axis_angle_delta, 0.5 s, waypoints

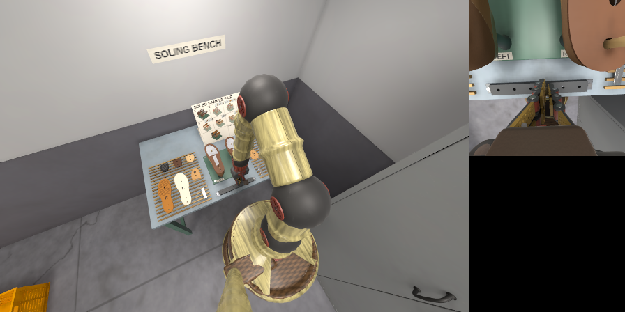R 374 -23 42, 0 0 -100, -1 -100 0, 4. Base. Camera 39 163 956, 48 -22 -85, -41 -91 0

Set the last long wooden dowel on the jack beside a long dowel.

position: 2.5 -1.0 14.6; rotation: 0.36 -0.93 0.09 0.1; gripper: 0.0
base: 0.0 0.0 0.0
